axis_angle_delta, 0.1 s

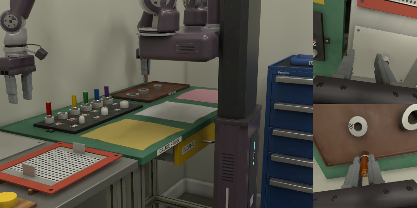R 449 -520 921, 1 -1 -100, 11 99 -1, 17. L 409 410 990, -1 -1 -100, 11 99 -1, 44. Base. Camera -466 1356 1262, 40 -88 -23, -91 -41 -1

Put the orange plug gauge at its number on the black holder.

right position: 0.0 0.2 3.0; rotation: 0.63 0.77 -0.02 0.1; gripper: 0.0
left position: 0.0 0.0 0.0
base: 0.0 0.0 0.0
